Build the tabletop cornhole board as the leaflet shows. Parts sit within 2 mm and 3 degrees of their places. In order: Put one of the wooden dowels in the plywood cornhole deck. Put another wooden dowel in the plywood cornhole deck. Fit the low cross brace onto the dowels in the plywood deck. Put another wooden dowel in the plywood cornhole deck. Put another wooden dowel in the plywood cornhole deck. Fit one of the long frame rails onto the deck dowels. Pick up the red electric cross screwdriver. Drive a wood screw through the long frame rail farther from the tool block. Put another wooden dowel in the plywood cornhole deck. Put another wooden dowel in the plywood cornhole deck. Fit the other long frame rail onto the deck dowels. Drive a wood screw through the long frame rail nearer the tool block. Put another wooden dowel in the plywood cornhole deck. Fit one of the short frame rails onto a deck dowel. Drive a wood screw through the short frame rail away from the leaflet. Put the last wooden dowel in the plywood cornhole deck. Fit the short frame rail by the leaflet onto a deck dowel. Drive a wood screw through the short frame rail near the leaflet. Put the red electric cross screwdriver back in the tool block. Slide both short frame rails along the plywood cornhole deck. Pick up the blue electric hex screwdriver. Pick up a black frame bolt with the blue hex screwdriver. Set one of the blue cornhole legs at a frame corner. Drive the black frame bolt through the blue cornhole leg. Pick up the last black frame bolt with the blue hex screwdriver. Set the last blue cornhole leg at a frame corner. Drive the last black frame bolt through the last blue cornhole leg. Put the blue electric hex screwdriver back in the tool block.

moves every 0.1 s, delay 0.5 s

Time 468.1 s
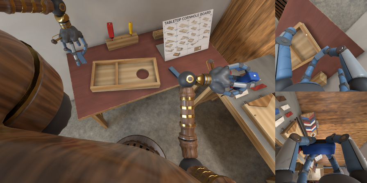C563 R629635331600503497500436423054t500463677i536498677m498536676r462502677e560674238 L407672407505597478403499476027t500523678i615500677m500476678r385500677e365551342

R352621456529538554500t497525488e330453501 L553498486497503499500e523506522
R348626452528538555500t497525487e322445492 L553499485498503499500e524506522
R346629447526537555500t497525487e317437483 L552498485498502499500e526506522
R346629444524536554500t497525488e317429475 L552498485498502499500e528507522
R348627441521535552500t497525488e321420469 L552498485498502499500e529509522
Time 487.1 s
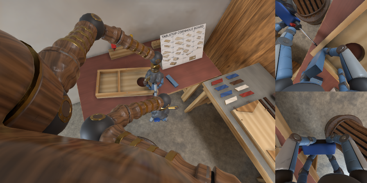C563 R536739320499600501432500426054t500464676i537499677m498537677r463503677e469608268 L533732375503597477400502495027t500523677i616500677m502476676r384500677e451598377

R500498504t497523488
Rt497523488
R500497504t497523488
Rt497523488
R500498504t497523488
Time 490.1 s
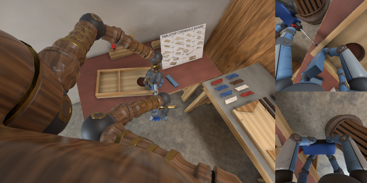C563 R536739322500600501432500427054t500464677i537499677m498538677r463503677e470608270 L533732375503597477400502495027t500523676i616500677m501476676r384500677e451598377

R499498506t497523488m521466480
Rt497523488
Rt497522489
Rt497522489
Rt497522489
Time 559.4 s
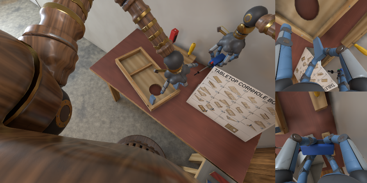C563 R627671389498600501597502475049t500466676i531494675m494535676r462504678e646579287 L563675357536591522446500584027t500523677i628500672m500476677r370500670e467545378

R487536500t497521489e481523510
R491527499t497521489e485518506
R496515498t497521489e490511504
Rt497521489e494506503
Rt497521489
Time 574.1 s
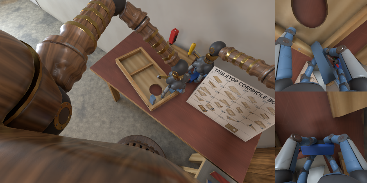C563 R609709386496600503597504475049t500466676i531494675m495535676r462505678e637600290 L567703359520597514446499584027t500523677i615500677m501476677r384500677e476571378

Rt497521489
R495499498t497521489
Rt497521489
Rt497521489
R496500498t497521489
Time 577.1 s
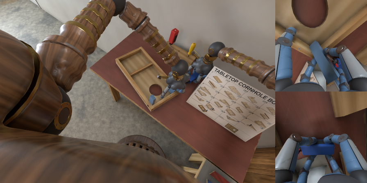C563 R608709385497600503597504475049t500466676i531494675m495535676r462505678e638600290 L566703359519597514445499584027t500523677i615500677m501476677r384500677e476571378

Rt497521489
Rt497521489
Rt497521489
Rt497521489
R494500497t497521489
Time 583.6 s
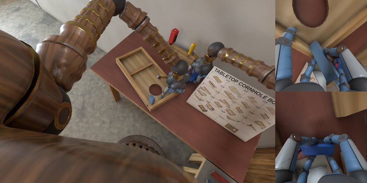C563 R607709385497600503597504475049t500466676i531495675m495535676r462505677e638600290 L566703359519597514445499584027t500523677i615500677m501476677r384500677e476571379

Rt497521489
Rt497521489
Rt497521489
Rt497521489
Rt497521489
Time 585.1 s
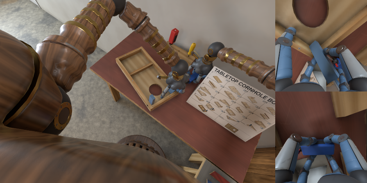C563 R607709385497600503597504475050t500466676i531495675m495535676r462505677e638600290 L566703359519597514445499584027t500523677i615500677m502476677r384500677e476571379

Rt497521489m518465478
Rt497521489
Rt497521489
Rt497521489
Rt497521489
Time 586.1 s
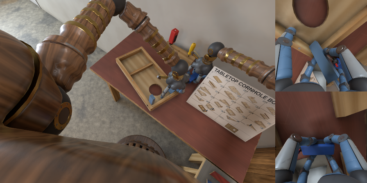C563 R607709385497600503597504475050t500466676i531495675m495535676r462505677e638600290 L566703359519597514445499584027t500523677i615500677m502476677r384500677e476571379

Rt497521489
R499498499t497521489
R499498499t497521489
Rt497521489 L499502500500500500500
Rt497521489
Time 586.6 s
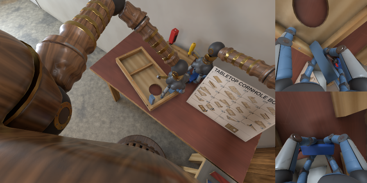C563 R607709385496600503597505475050t500466676i531495675m494535676r462505678e638599290 L566703358520597514446499584027t500523677i615500677m501476677r384500677e475570378

Rt497521489
Rt497521489
Rt497521489
Rt497521489 L499500500
R500498500t497521489
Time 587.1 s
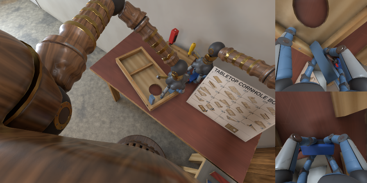C563 R607709385496600503597505475050t500466676i531495675m494535676r462505678e638599290 L566703358520597513446499584027t500523677i615500677m501476677r384500677e475570378

R502498499500501500500t497521489 L499500500
R503498499t497521489
R503499499500501500500t497521489
R504499500t497521489m519466479
R504498501t497521489 Lm500535477
R504498502t497521489
R504498502t497521489
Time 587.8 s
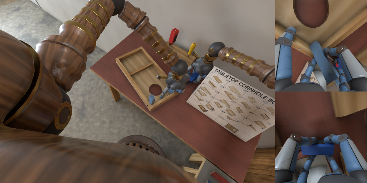C563 R608709384496600503597504474049t500466676i531495675m494535676r462505678e638599289 L565703358520597513446500584027t500523677i615500677m501476677r384500677e474570378

R504498502t497521489
Rt497521489
Rt497521489
Rt497521489
Rt497521489
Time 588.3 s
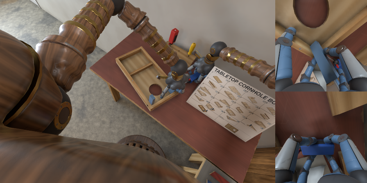C563 R610709385496600503596504474049t500466676i531495675m495535676r462505678e638599289 L565703358520597513446500584027t500523677i615500677m501476677r384500677e474570378

Rt497521489
Rt497521489
Rt497521489 Lt500477486m500532480
Rt497521489 Lt500483491i499500500m500524487r502500501
Rt497521489 Lt500488494m500518492
Rt497521489 L499501499t500490495m500513494r501500501
Rt497521489 L498502498t500492496m501510496
Rt497521489 L495501497t500493497m501507497r499500500
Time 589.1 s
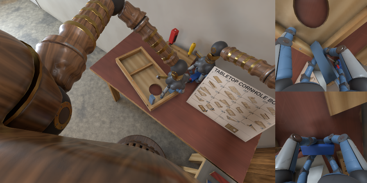C563 R611709386496600503596504474049t500466676i531495675m494535676r462505678e638599289 L565703358520597513446500584027t500523677i615500677m501476677r384500677e474570378

Rt497521489 L492500495t500494497i501500500m501506498
Rt497521489 L491499494t500495498i502500499m502505499r498500499
R499498499t497521489 L491499494i504500498m502504499r496500498
Rt497521489 L491499494t500496498i506500497r494500497
Rt497521489 L492500494i507500496m502504498r493500496
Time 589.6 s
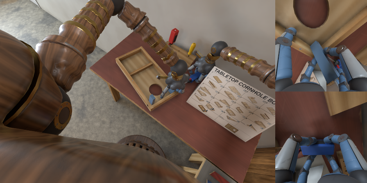C563 R611709386496600503596504474049t500466676i531495675m494535676r462505678e638599289 L565703358520597514446499584029t500525678i614500677m500476677r385500678e474570378

Rt497521489 L495500496i507500496r493500496
Rt497521489 Li507500497r494500496
Rt497521489 Li506500497r495500497
Rt497521489 Lt500497499i504500498m502504499r495500498
Rt497521489 Li503500498r496500498
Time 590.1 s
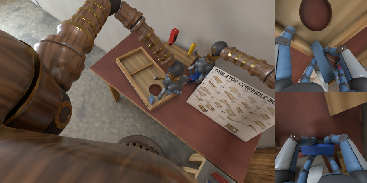C563 R611709386496600503596504474049t500466676i531495675m494535676r462505678e638599289 L561702355520597513446500584030t500525679i620500675m501475678r380500675e471570379

Rt497521489 Lm501503499
Rt497521489 L499497500501500499500r499500499
Rt497521489 L501488501502500496500i502500499e496494501
Rt497521489 L503478502504500493500
Rt497521489 L504475502505500491500
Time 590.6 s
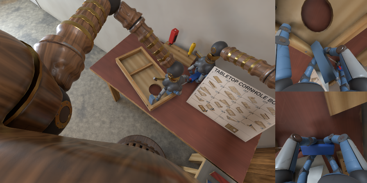C563 R611709386496600503596504474049t500466676i531495675m494535676r462505678e638599289 L560702355520597513446500584031t500525679i628500670m501475678r371500670e470570379

Rt497521489 L505478502506501490500
Rt497521489 L506487503508501488500
Rt497521489 L507495504508500487500
Rt497521489 L507500504508500487500
Rt497521489 L505501503507501489500
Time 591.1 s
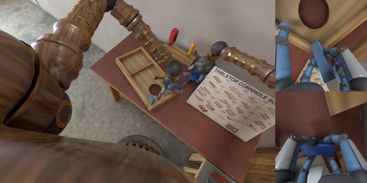C563 R611709386496600503596504474049t500466676i531495675m494535676r462505678e638599289 L562694356529594518446500584031t500525679i631500669m502474679r370500669e465568380

Rt497521489 L502503501504501493500
Rt497521489 L501504500502500496500
Rt497521489 L500505500
Rt497521489 L499504499
Rt497521489 L499502499
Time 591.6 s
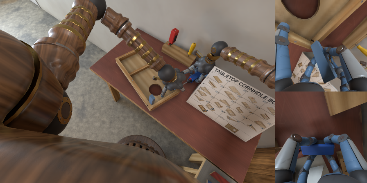C563 R611709386496600503596504474049t500466676i531495675m495535676r462505678e638599289 L567691359550581530447501585031t500525679i631500669m502474679r370500669e454580380

Rt497521489
Rt497521489
Rt497521489
Rt497521489 L499501499499500501500
Rt497521489 L500500499498500503500
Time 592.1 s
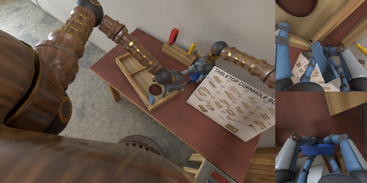C563 R611709386496600503596504474049t500466676i531495675m494535676r462505678e638599289 L567693360552580531447501585031t500525679i631500669m501474678r370500669e452584379

Rt497521489 L501499499496500506500e518479503
Rt497521489 L501499499494500509500
Rt497521488 L501499500494500511500
Rt497521488 L501499501493500512500
Rt497521489 L501498500492500513500
Rt497521489 L502498500492500513500
Rt497521489 L502498501493500511500
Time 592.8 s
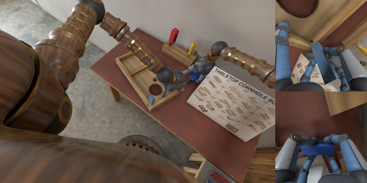C563 R612709386496600503596504474049t500466676i531495675m494535676r462505678e638599289 L568693360546584528447501585031t500525679i631500669m501474678r370500669e458576380

Rt497521489 L500498500496500506500e518487496
Rt497521489 L499499499
Rt497521489 Lm499504498r499500499
Rt497521489
Rt497521489
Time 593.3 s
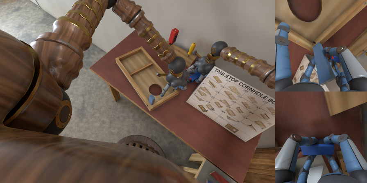C563 R611709386496600503596504474050t500466676i531495675m494535676r462505678e638599289 L568693360526595516446501584031t500525679i631500669m502474679r370500669e473561379

Rt497521489
Rt497521489 L498499498
Rt497521489 L494497496
Rt497521489 L490496493501499499500
Rt497521489 L485498490501498498500
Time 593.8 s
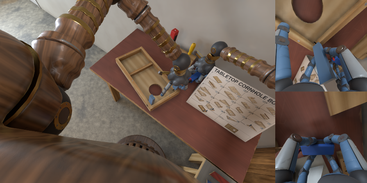C563 R611710386496600503596504474050t500466676i531495675m494535676r462505678e638599289 L568693360523597513446501584031t500525679i631500669m501474678r369500669e475560378

Rt497521489 L482503488501498498500
Rt497521489 L487511491
Rt497521489 L495519496
Rt497521489 L499520499
Rt497521489 L499516499
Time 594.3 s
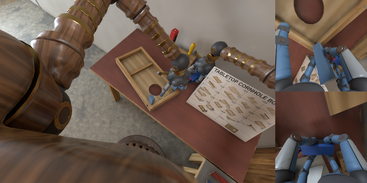C563 R611710386496600503596504474050t500466676i531495675m494535676r462505678e637599289 L565692358523596514446501584031t500525679i631500669m501474678r369500668e471560379

Rt497521489 L499510499
Rt497521488 L498505499e504504499
Rt497521488 L497502498
Rt497521489 L496501498
Rt497521489
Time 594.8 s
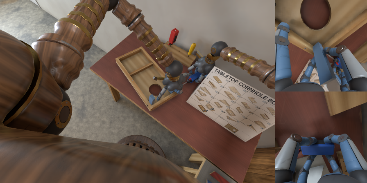C563 R611710386496600503596504474050t500466676i531495675m494535676r462505678e638599289 L561700355524596515444501583031t500525679i631500669m501474678r369500668e470569379

Rt497521489 L498500499
Rt497521489
Rt497521489
Rt497521489
Rt497521489
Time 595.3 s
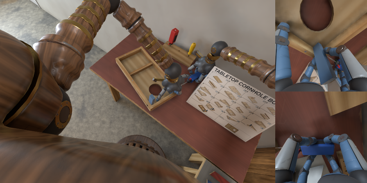C563 R611709386496600503596504474050t500466676i531495675m495535676r462505678e638599290 L561702355525596515445501583031t500525679i631500669m499474678r369500668e470569379

Rt497521489 Lt499498499m502503499
Rt497521489 Lt500499500m501501500
Rt497521489 Lt500501500m500499500
Rt497521489 Lt500501500m500498500
Rt497521489 Lt500502500m500497500
Rt497521489 Lt500503500m500497500
Rt497521489 Lt500503500m501495501
Rt497521489
Rt497521489 Lm501495501
Rt497521489
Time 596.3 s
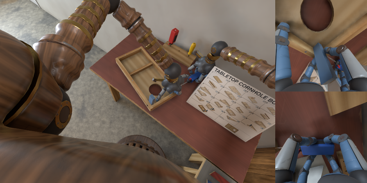C563 R611709386496600503596504474050t500466676i531495675m494535676r462505678e638599289 L560702355524596515444501583033t500526679i631500669m499473678r369500668e470569379

Rt497521489 Lm501496501
Rt497521489 Lm501496501
Rt497521489
Rt497521489
Rt497521489
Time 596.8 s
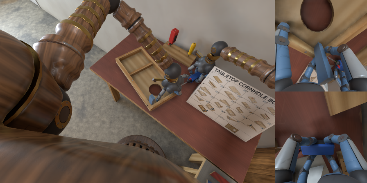C563 R611709386496600503596504474050t500466676i531495675m495535676r462505678e638599289 L560702355524596515444501583039t500529679i631500669m499470678r369500668e470569379

Rt497521489 Lm500498501
Rt497521489 L497498497500502501500
Rt497521489 L495496495499503503500m500499502
Rt497521489 L495495495499502503500t500502500i503500498m501501501r497500498e505495499
Rt497521489 L496496496499502503500i508500494m501503500r492500494e500500500
Rt497521489 L497498497i511500492r490500493e499503500
Rt497521489 Li510500492r491500494
Rt497521489 Li507500494r493500495
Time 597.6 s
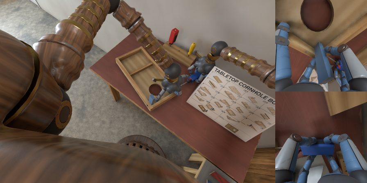C563 R611709386496600503596504474050t500466676i531495675m495535676r462505678e638599289 L560702354523596514446500584043t500529679i631500669m499467679r369500668e471567379

Rt497521489 Lr496500496
Rt497521489 Li503500498
Rt497521489 Lm500499500r497500497
Rt497521489 L500499500r497500497
Rt497521489 L501499501r497500497
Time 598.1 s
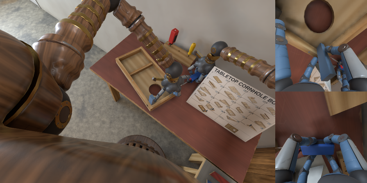C563 R611710386496600503596504474050t500466676i531495675m495535676r462505678e638599289 L558701353520597513448500585042t500531679i642500661m500469679r357500661e470568379

Rt497521489 L502498502r497500497
Rt497521489 Lr497500497
Rt497521489 L500499500r494500494
Rt497521489
Rt497521489
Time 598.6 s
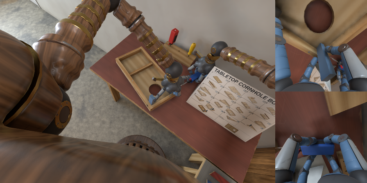C563 R611710386496600503596504474050t500466676i531495675m495535676r462505678e638599289 L559701353520597513448500585043t500531679i646500658m500469679r359500662e471568379

Rt497521489
Rt497521489
Rt497521489 Lt500496500m500504500
Rt497521489 Lt500495500m500505500
Rt497521489 Lt500495500m500506500
Rt497521489 Lt500494500m500506500
Rt497521489 Lt500494500m500506500
Rt497521489 Lt500498499m500504498
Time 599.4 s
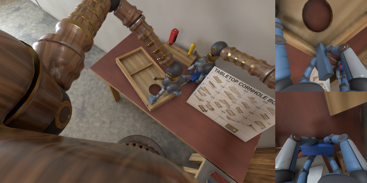C563 R611710386496600503596504474050t500466676i531495675m494535676r462505678e638599289 L559701354520597513448500585042t500531679i646500658m500469679r360500663e471568379

Rt497521489 Lt500497497i496500503m500506496r497500498
Rt497521489 Li494500505r499500499
Rt497521489 Li493500506m500504498r501500501
Rt497521489 Li492500506
Rt497521489 Lr504500503
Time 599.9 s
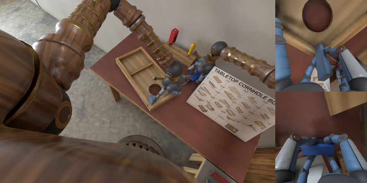C563 R611710386496600503596504474050t500466676i531495675m494535676r462505678e638599289 L559701354520597513448500585032t500525680i646500658m500474680r360500663e471567379

Rt497521489 Lt500494497m500509496r502500501
Rt497521489 Lt500486493i496500502m500521489r501500501
Rt497521489 Lt500477487i494500504m499534479r505500504
Rt497521489 Lt500474484i492500505m499537475r508500506
Rt497521489 Lt500474484i492500505m499537475r506500505
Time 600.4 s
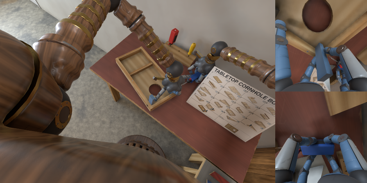C563 R611710386496600503596504474050t500466676i531495675m494535676r462505678e638599289 L559701354520597513448500585032t500525679i635500666m500474679r361500664e471568379

Rt497521489 Lt500474484i492500505r504500503
Rt497521489 Li491500505
Rt497521489 Li492500504r502500501
Rt497521489
Rt497521489 L499499499500501500500
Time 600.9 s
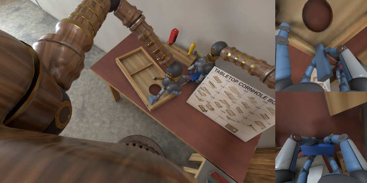C563 R611710386496600503596504474050t500466676i531495675m495535676r462505678e638599289 L559701354520597513448500585028t500524678i627500671m501476678r368500669e471568379

Rt497521489 L500499500500505500500i498500501m498537475r504500502
Rt497521489 L501500501499508501500r505500503
Rt497521489 L502500501499508501500r506500503e501499500
Rt497521489 L502499501500507500500r505500503
Rt497521489 Le499504500
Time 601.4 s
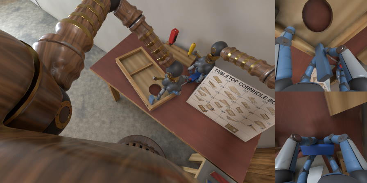C563 R611710386496600503596504474050t500466676i531495675m494535676r462505678e638599289 L559701354520597512448500586028t500524678i617500676m501476678r371500671e471567379

Rt497521489 Lr504500502
Rt497521489 Lr502500501
Rt497521489
Rt497521489 Lr501500500
Rt497521489
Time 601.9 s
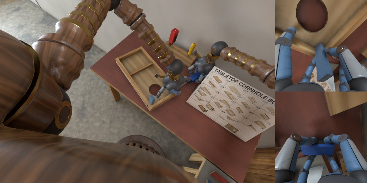C563 R611709386496600503596504474050t500466676i531495675m495535676r462505678e638599289 L561701355521597509460500591028t500524678i616500677m500476678r378500675e471566379

Rt497521489
Rt497521489 L500499500r503500501
Rt497521489 L501499500
Rt497521489 L501499500
Rt497521489 L501499500
Rt497521489 L502499500
Rt497521489 L503499501
Rt497521489 L503499501
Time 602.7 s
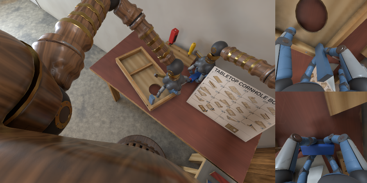C563 R611709386496600503596504474050t500466676i531495675m494535676r462505678e638599289 L561701355521597509459500591028t500524678i616500677m500476678r382500676e471567379

Rt497521489 L502499501
Rt497521489 L502499501
Rt497521489 L502499501
Rt497521489 L501499501
Rt497521489 L500499500
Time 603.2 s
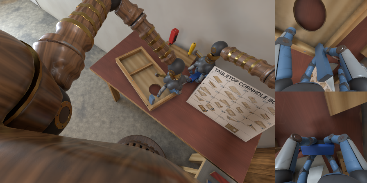C563 R611709386496600503596504474050t500466676i531495675m494535676r462505678e638599289 L563701356521597509459500591028t500524678i616500677m500476678r384500677e472567379

Rt497521489
Rt497521489
Rt497521489
Rt497521489
Rt497521489 Lt501477487i499500500m498534478r501500501
